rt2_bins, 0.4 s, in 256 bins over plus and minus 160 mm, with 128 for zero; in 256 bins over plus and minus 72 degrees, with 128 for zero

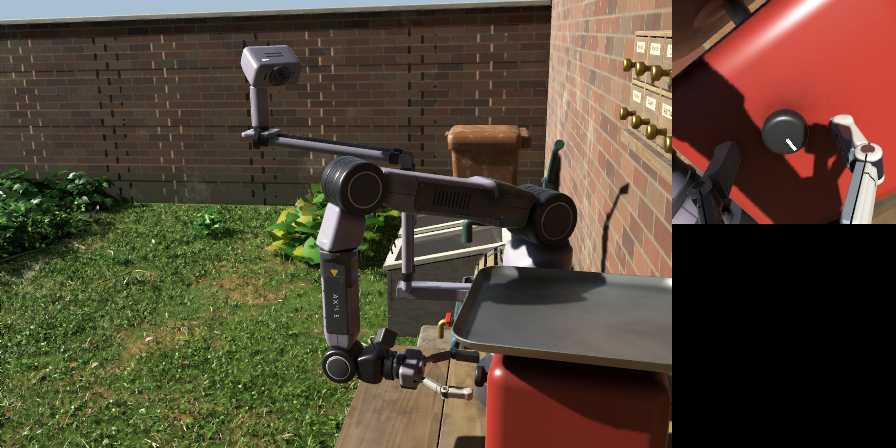R 236 -107 149, 10 99 0, 93 -10 -34, 63. Camera 1250 -80 655, -94 -21 -26, -21 98 -3

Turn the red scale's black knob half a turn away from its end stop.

0 125 92 134 122 129 128 0
